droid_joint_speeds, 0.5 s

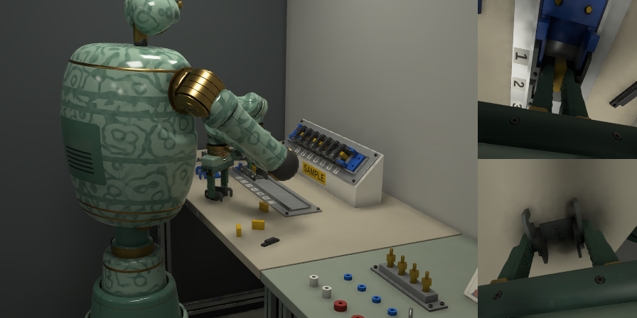R joints 49 23 -77 123 98 -133 37, 293 -58 22, 0 0 -100, -98 -19 0, 57. L joints 69 3 -73 66 97 -113 -18, 514 2 40, -1 1 -100, 91 -41 -1, 11. Torso joints 357. Base. Camera -1149 -1551 727, 69 67 -28, 70 -72 0

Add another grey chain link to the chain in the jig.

[0.00, 0.00, 0.00, 0.00, 0.00, 0.00, 0.00, 0.57, -0.01, 0.00, 0.00, -0.01, -0.02, 0.02, -0.01, 1.00, 0.000, 0.000, 0.000, 0.000]
